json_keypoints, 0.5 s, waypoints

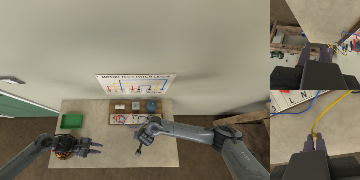R 232 -30 935, 3 12 -99, -14 -98 -12, 11. L 163 213 988, -14 -70 -70, 98 -20 1, 26. Base. Head 0 69. Camera 216 0 1806, 36 0 -93, 0 -100 0
{"right": {"points": [228.4, -44.3, 1053.6, 233.7, -15.0, 936.4, 229.3, -45.1, 932.7]}, "left": {"points": [179.4, 297.5, 1071.5, 184.9, 208.7, 987.8, 140.2, 218.0, 987.5]}, "base": [0.0, 0.0, 0.000], "head": [-0.001, 1.199]}

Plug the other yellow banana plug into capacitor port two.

{"right": {"points": [209.3, 81.3, 1065.4, 276.2, 101.2, 967.4, 277.6, 81.3, 966.3]}, "left": {"points": [179.0, 297.7, 1071.6, 184.4, 208.9, 987.9, 139.7, 218.2, 987.6]}, "base": [0.0, -0.1, 0.000], "head": [0.001, 1.199]}
